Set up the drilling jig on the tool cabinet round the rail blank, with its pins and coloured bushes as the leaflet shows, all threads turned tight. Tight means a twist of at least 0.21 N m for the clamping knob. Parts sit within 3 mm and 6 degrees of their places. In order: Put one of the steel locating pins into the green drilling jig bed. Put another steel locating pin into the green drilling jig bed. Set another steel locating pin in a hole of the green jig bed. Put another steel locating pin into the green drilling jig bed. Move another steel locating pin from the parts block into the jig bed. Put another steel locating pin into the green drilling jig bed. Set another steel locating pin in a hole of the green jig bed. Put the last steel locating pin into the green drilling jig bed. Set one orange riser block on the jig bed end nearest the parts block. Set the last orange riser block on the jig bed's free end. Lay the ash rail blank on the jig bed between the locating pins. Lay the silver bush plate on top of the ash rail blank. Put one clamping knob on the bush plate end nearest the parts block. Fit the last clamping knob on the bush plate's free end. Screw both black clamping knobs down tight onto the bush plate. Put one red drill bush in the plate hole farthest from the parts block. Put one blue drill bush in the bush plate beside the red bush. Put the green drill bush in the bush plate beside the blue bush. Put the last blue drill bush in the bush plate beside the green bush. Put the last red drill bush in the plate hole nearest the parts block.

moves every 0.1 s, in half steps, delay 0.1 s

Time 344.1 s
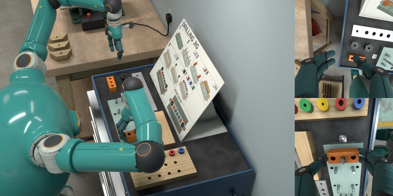C542 R479813542500600501404500473068t500455645i512541646m488541646e492756468 L459794642500600500535500406043t500531645i512471647m488471647e392747674

R500510500
R500508500
hold
hold
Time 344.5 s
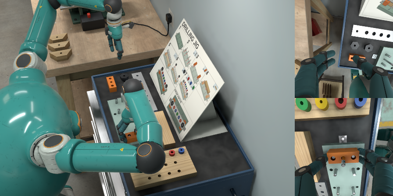C542 R479815542500600501404500473070t500454645i512541647m488541647e493757468 L459794642500600500535500406043t500531645i512471647m488471647e392747674

Rt500514499i500488499m500488499
Rt500505500i500496500m500496500
Rt500499500i500501500m500501500
Rt500498500i500502500m500502500
Rt500497500i500503500m500503500
Rt500496500i500504500m500504500
Rt500494500i500507500m500507500
Rt500497500
hold
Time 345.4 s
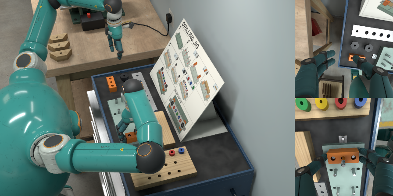C542 R479815542500600501404500473082t500448645i512548647m488548647e493757468 L459794642500600500535500406043t500531645i512471647m488471647e392747674

Ri500502500
hold
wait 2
R500484500 L499496496t500504500i500496500m500496500
R501466498t500505500i500496500m500496500 L498494491500502500500t500512500i500487500m500487500
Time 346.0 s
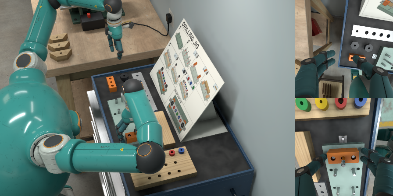C542 R479815542500600501404500473084t500449645i512550647m488550647e493757468 L459794642500600500535500407043t500531645i512471647m488471647e392747674

R505454487t500513500i500488500m500488500 L494500484t500520500i500480500m500480500
R511452472i500488500m500488500 L490512475500504500500i500483500m500483500
R523454444i500488500m500488500 L486524465499506502500t500510500
R533460420t500505500i500488500m500489500 L483532461499506502500
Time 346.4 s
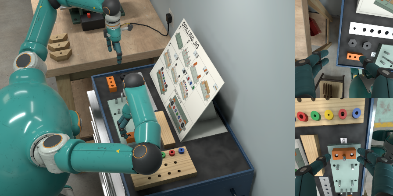C542 R481805538500600501404500473063t500460645i512540647m488540647e490754464 L458795638500600500533500406080t500549646i512452647m488452647e393747674

R539466407t500509500i500495500m500495500e446492414 L484538457500506500500
R539468405498500499500t500504500i500495500m500495500e443496417 L484542457500506500500
R539468407t500505500i500497500m500497500 L484544459500506500500
R539470407 L485544461498506499500
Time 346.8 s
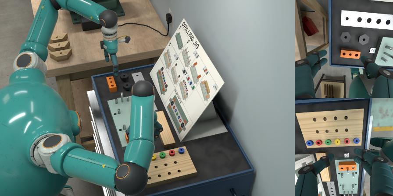C542 R489797518500600501404500473048t500466646i512532647m488532647e480753447 L454803628500600500529501404085t500551646i512450647m488450647e395748674

R538474411498500499500t500508499i500493499m500494499 L489540470498506499500
R534480418t500503499i500497499m500497499 L491534479500504500500
R524496440t500499500i500501500m500501500 L494524490500502500500
R515508465t500498501m500502501 L499516496500502500500
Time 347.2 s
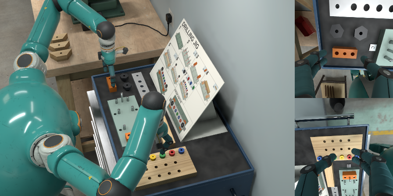C542 R498792499500600501404500473039t500471645i512527646m488528646e467755433 L452812622500600500525500403085t500551646i512450647m488450647e398750674

R508510486498500499500 L500510500
Ri500501500
R500500500
L500500500
hold
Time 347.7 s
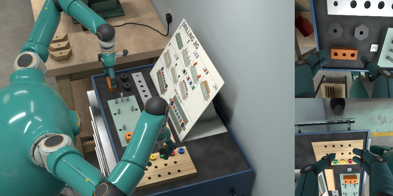C542 R499793497500600500404500473043t500470646i512530646m488529647e466755432 L452813622500600500525500403085t500551646i512450647m488450647e398750674

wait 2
L502512501
L502524499
L502530499
L500526500e502502501
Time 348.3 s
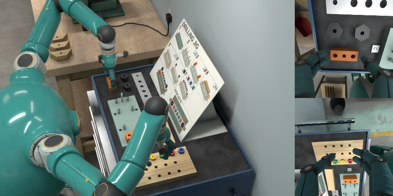C542 R499793497500600500404500473043t500470646i512530646m488529647e466755432 L452816622500600500525500403085t500551646i512450647m488450647e399752675

L498516499
hold
L500500500
Lt500494500i500503500m500503500
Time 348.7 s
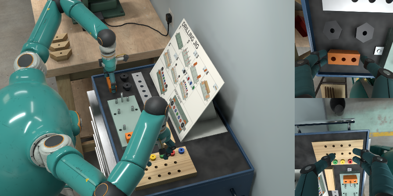C542 R499793497500600500404500473043t500470646i512530646m488529647e466755432 L452819622500600500525500403085t500551646i512450647m488450647e399751674

Lt500493500i500504500m500504500
Li500504500m500504500
Lt500498500i500504500m500504500
Li500505500m500505500
hold
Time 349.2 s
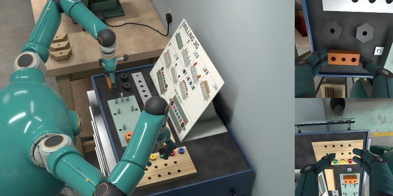C542 R499793497500600500404500473043t500470646i512530646m488529647e466755432 L452819622500600500525500403073t500545646i512455647m488455647e399752674

Lt500498500i500505500m500505500
Lt500501500i500500499m500500499
Lt500494500i500505500m500505500
Lt500486498i500509499m500509499
Lt500481498i500513499m500513499
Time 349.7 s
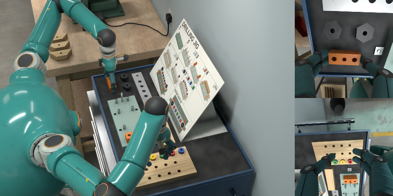C542 R499793497500600500404500473043t500470646i512530646m488529647e466755432 L452819622500600500525500403070t500544645i512458647m488458647e399752674

Lt500483498i500513499m500513499
Lt500481497i500516498m500516498
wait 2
L501484498500508500500
L503470495500520500500
L509462482500538500500
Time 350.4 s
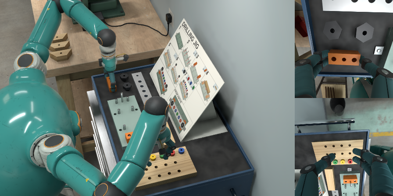C542 R499794497500600500404500473043t500470646i512530646m488529647e466755432 L452818622500600500523500403069t500543645i512458646m488458646e399751674

L512460468500554500500
L517464459500562500500
L519468458499562502500
L520470456499562502500e539484477
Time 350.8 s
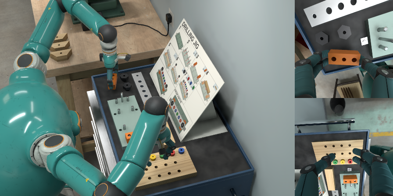C542 R499793497500600500404500473043t500470646i512530646m488529647e466755432 L455810616500600500487500401069t500543645i512458646m488458646e404749672

L518470455500562500500
L518470455500562500500
L518472455500564500500
L518472455500564500500
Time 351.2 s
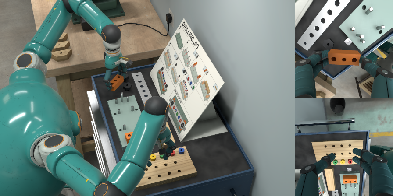C542 R499793497500600500404500473043t500470646i512530646m488529647e466755432 L459803605499600500439500421069t500543645i512458646m488458646e416746665

L518472455500562500500e537490470
L518476453500560500500e538490466
L518484455500556500500e537496468
L512498470500540500500
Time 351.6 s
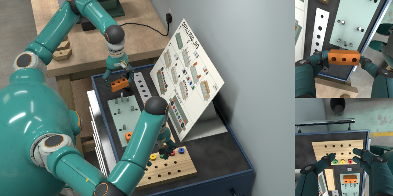C542 R499794497500600500404500473043t500470646i512530646m488529647e466755432 L463798595499600500410500457069t500543645i512458646m488458646e424745658

L507508487498524499500
L503512497498512499500
L501508498500506500500
hold
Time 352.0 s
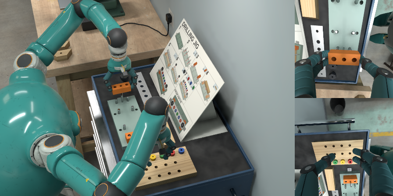C542 R499794497500600500404500473043t500470646i512530646m488529647e466755432 L464799593499600500404499472069t500543645i512458646m488458646e426746657

hold
hold
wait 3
L500502500
L500506500
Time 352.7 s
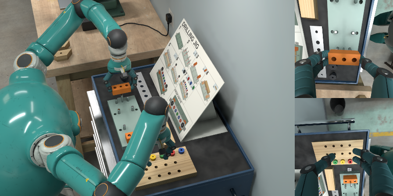C542 R499793497500600500404500473043t500470646i512530646m488529647e466755432 L464799592499600500404499473069t500543645i512458646m488458646e427746657

L501510502499500498500
L501512502
L500510500500500500500
L499510498
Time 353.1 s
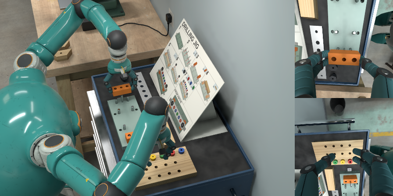C542 R499793497500600500404500473043t500470646i512530646m488529647e466755432 L465801593500600500404500473069t500543645i512458646m488458646e426747658

L501512498
L500512500
L499512502
L499510502
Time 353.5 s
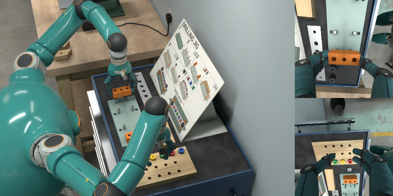C542 R499793497500600500404500473043t500470646i512530646m488529647e466755432 L465804592500600500404500473069t500543645i512458646m488458646e427749658

L500510500
L501510498
L500512500
L500512500
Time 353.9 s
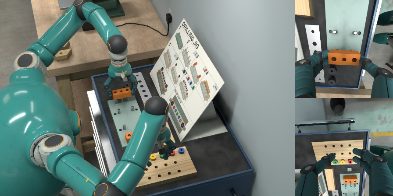C542 R499793497500600500404500473043t500470646i512530646m488529647e466755432 L465806593500600500404500473069t500543645i512458646m488458646e427750658

L500510500
L498510499
L498512499
L500512500
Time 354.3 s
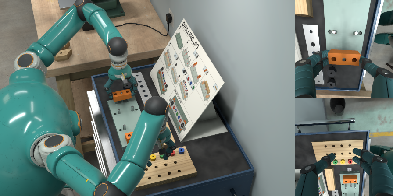C542 R499793497500600500404500473043t500470646i512530646m488529647e466755432 L464808593500600500404500473069t500543645i512458646m488458646e428751658

L500510500
L500510500
L500512500
L500512500
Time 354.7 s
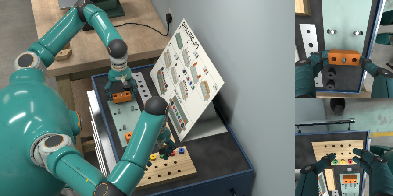C542 R499793497500600500404500473043t500470646i512530646m488529647e466755432 L464811593500600500404500473069t500543645i512458646m488458646e428752659

L500510500
L500510500e501498498
L500510500
hold
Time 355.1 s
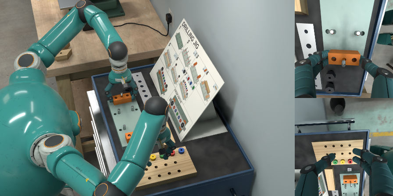C542 R499793497500600500404500473043t500470646i512530646m488529647e466755432 L465813593500600500404500473069t500543645i512458646m488458646e428753659

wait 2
Lt500490499i500508499m500508499
Lt500499500i500500501m500500501
Lt500501500i500498500m500498500
Lt500502500i500497500m500497500
Lt500504500i500497500m500497500
Lt500507500i500494500m500494500
hold
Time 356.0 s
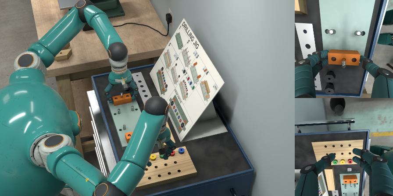C542 R499794497500600500404500473043t500470646i512530646m488529647e466755432 L465814593500600500404500473075t500546645i512455647m488455647e428753659

Lt500503500
hold
hold
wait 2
R500494515t500496500i500504500m500504500 L500484500
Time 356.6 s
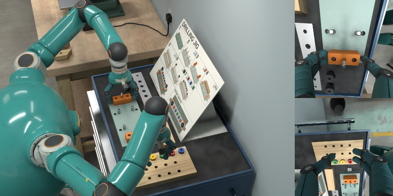C542 R499793497500600500404500473043t500470646i512530646m488529647e466755432 L465814593500600500404500473085t500552645i512450647m488450647e428753659

R503490534 L499466502t500494500i500504500m500504500
R509502560 L498454514t500486500i500512500m500512500
R513520584500502500500e558496556 L498452532
R513530599e564498571 L494456561i500512500m500512500
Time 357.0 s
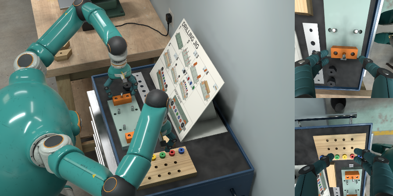C542 R500793506500600500404500473049t500466646i512533646m488533647e472755437 L464807594500600500404500473069t500543645i512457647m488457647e427750659

R512532602500502500500e563502576 L492464587t500495500i500512500m500512500
R512534604e559506582 L488470600t500496500i500505500m500505500
R514534605500502500500 L487470604t500496500i500505500m500505500
R514534603 L490470603t500495500i500503500m500503500
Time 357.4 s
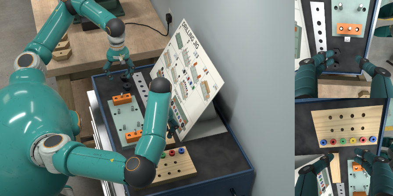C542 R503801531500600499403500475050t500466646i512533646m488533647e488755459 L462798616500600499404500473051t500535645i512467647m488467647e410750670

R513536601502502499500 L490472601501500502500t500499500i500501500m500501500e439504527
R512538596502502499500 L489478596t500494499i500505499m500505499e443502522
R511538585 L489482588t500498500i500501500m500501500e450504518
R508536556 L493498566t500494499i500505499m500505499e466506512
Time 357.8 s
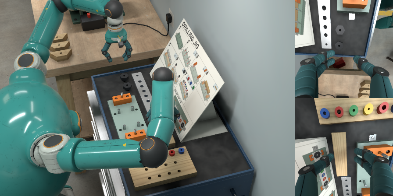C542 R505809550500600500403500476050t500466646i512533646m488533647e495758474 L460793634500600499404499473043t500531645i512471646m488471646e400751674

R504528526 L496510538t500500501i500499500m500499500
R502518507 L498508514
R501508502
R500504500500502500500 L500500500t500501500
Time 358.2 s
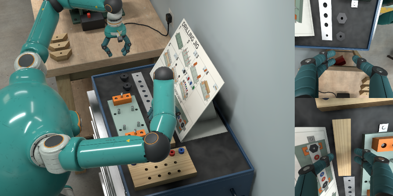C542 R506814556500600500403500476050t500466646i512533646m488533647e497761481 L459794642500600499404499473043t500530646i512471646m488471646e394752676

R500502500
hold
R500500500
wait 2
R499510502
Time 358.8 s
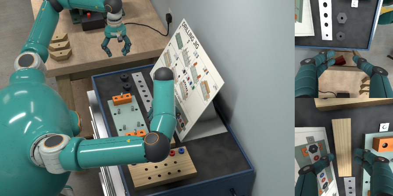C542 R506814556500600500403500477050t500466646i512533646m488533647e497761481 L459794642500600500404499473043t500531646i512471646m488471646e394752676

R499520502500498500500
R499524502
R500522500
hold
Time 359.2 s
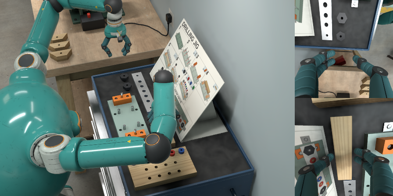C542 R506819556500600500403500476050t500466646i512533646m488533647e498763481 L459794642500600500404499473043t500531646i512471646m488471646e395752676

R500504500
hold
Rt500505500i500495500m500495500
hold
Rt500506500i500495500m500494500
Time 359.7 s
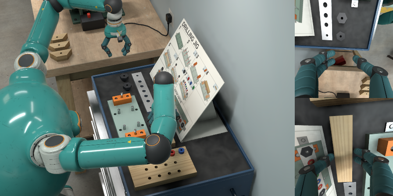C542 R506819556500600500403500476046t500468646i512531646m488531647e498763481 L459794642500600500404499473043t500531646i512471646m488471646e395752676

Rt500501500i500495500m500494500
Rt500502499i500499500m500499499
Rt500509497i500495499m500494498
Rt500518495i500490497m500489497
Rt500522493i500485496m500485496
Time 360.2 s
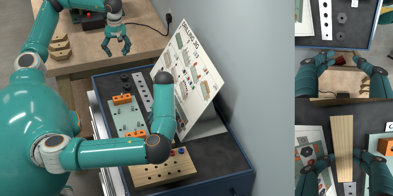C542 R506819556500600500403500476039t500472645i512528646m488528647e498763481 L459794642500600500404499473043t500531646i512471646m488471646e395752676

Rt500520494m500484496
Ri500485496
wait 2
R498484499
R493466502
R473452516
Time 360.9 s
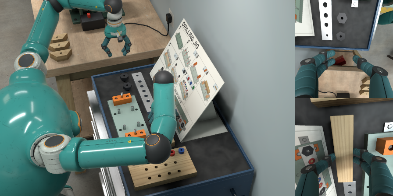C542 R505817556500600500403500476038t500472645i512528646m488528646e498763481 L459794642499600500404499473043t500531646i512471646m488471646e395752676

R449448530500498500500
R430454539
R417464542500498500500e494468548
R411470541500498500500e492468546
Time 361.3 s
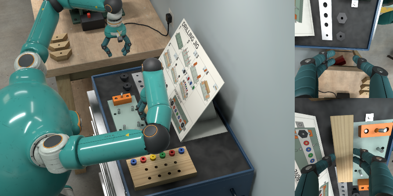C542 R491807564501600500403501474038t500472645i512528646m488528646e496756489 L459794642499600500404499473043t500531646i512471646m488471646e395752676

R411472532500498500500e491470543
R419482516499498502500e492478531
R435490504499498502500
R462506496
